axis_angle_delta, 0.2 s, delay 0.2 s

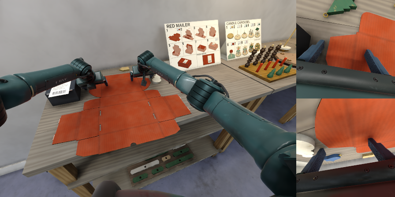R 758 -169 19, 61 -2 -79, 1 100 -2, 106. L 741 91 19, 61 -5 -79, -1 -100 6, 100. Base. Camera 110 -24 409, 74 -21 -64, -28 -96 0

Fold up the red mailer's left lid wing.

right position: -0.1 -0.1 -0.6; rotation: -0.66 0.75 0.03 0.9
left position: 0.1 -1.4 -0.1; rotation: 0.89 0.41 -0.21 1.0; gripper: 9.4
base: 0.0 0.0 0.0
